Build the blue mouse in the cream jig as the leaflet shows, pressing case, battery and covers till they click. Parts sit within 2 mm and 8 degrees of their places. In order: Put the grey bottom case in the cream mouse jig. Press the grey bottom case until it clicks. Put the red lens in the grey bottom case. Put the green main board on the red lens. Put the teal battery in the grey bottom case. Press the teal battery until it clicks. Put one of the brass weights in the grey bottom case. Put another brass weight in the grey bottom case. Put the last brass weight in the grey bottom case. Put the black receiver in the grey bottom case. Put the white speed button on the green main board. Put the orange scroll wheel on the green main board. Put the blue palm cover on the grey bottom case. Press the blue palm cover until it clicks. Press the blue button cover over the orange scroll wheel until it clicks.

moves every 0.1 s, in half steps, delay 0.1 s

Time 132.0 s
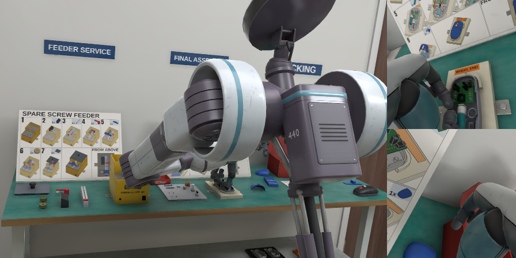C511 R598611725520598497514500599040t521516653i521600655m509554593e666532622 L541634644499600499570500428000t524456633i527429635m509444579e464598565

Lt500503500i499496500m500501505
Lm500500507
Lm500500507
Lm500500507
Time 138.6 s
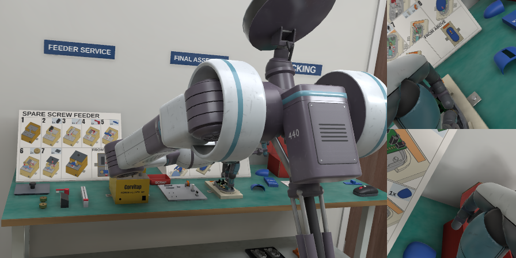C511 R598611725520598497514500599040t521516653i521600655m509554593e666532622 L549633648500600504513504401000t524455633i527430636m509445579e452590562

L500506500
hold
hold
hold
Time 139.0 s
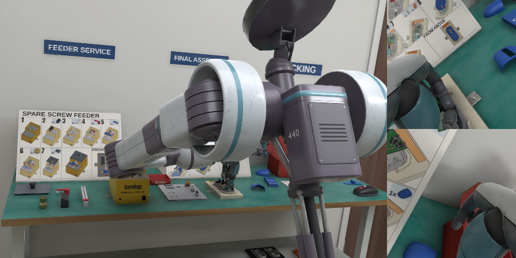C511 R598611725520598497514500599040t521516653i521600655m509554593e666532622 L549634648500600504513504401000t524455633i527430636m509445579e452590562

Lt500496498i501505497
Lt500499499i500501499
L500500500t500501500i500499500
hold
Lt500502500i500498500
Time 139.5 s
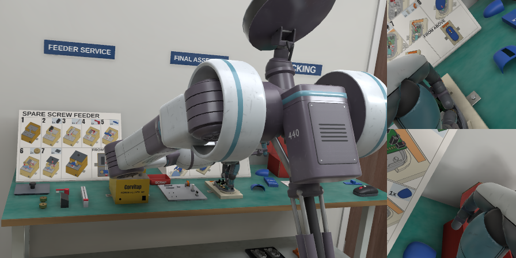C511 R598611725520598497514500599040t521516653i521600655m509554593e666532622 L549634648500600504513504401000t524456633i527430636m509445579e452590562

Lt500504500i499496500m500501505
Lt500502500m500500507
Lm500499509
Li500499500m500500508
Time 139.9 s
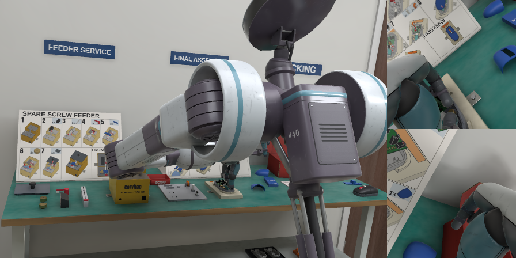C511 R598611725520598497514500599040t521516653i521600655m509554593e666532622 L549634648500600504513504401003t524458633i527425636m509445585e452590562

L500498500m499501506
L499494498m499501505
L496474497501504502500
L490462493501512502500e476472500
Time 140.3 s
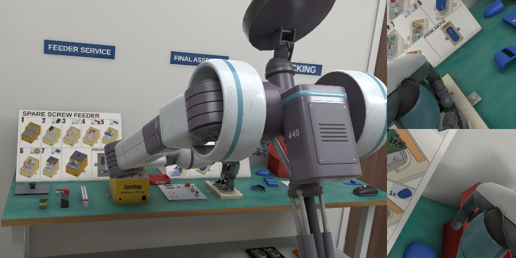C511 R598611725520598497514500599040t521516653i521600655m509554593e666532622 L549633647500600504513504401002t524458633i527425636m508446592e452590562

L476468487502524504500e455466488
L465488481502534504500e440472471
L460500477502538504500e436476462
L461500478502540504500e437472459
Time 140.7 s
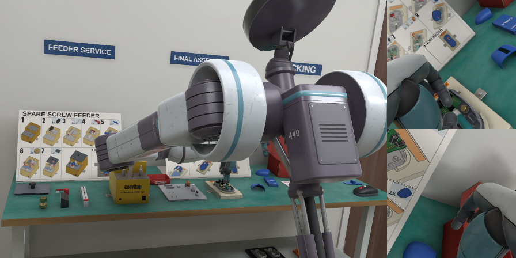C511 R598611725520598497514500599040t521516653i521600655m509554593e667532622 L543628644497600506491506401002t524458633i527425636m508446593e441583558

L461502478503542505500e438472458
L460500477503542505500e441470459
L460502477502540504500e443468458
L459500477502540504500
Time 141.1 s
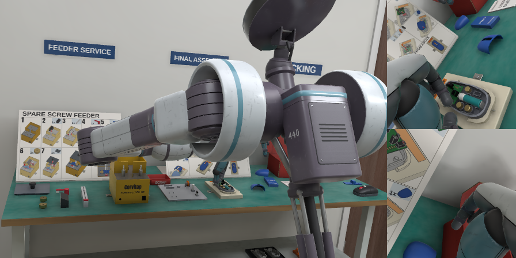C511 R598612725520598497514500599040t521516653i521600655m509554593e666532622 L536628640495599509466507406002t524458633i527425636m508446593e432579552

L459500477502540504500
L459500477502540504500
L461500478500540504500
L459500479500542504500
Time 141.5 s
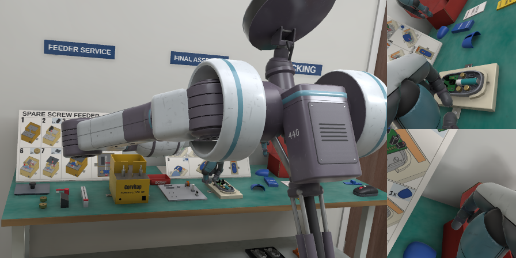C511 R598611725520598497514500599040t521516653i521600655m509554593e666532622 L527628635494599513438506422002t524458633i527425636m508446593e420570542

L459500479502542504500
L459502477502540504500e468454475
L460502477500538504500
L462500480500536504500
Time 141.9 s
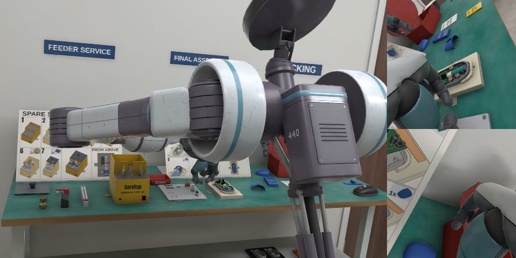C511 R598611725520598497514500599040t521516653i521600655m509554593e666532622 L519628630495599516418505442002t524458633i527425636m508446593e413561537

L471500485500530504500
L480502490501522502500
L489502494500512500500
L495500498
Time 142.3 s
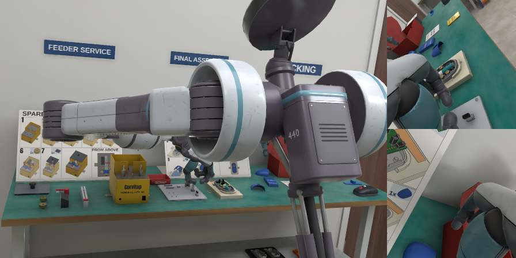C511 R598611725520598497514500599040t521516653i521600655m509554593e666532622 L515628628496598518410504457002t524458633i527425636m508446593e411558534

L500500500498500501500
hold
L500500500
L499502498
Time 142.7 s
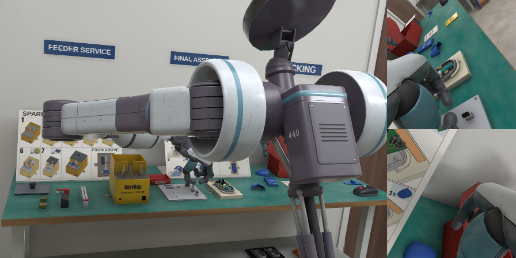C511 R598611725520598497514500599040t521516653i521600655m509554593e666532622 L515628628495598517410503457002t524458633i527425636m508446593e411558534

L503514492
L507526488
L506530489
L504524494e502506499
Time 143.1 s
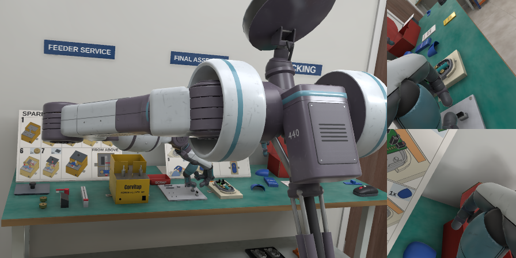C511 R598611725520598497514500599040t521516653i521600655m509554593e666532622 L516632626495598517410503457002t524458633i527425636m508446593e411560533

L501520497
L500516500
hold
L500504500
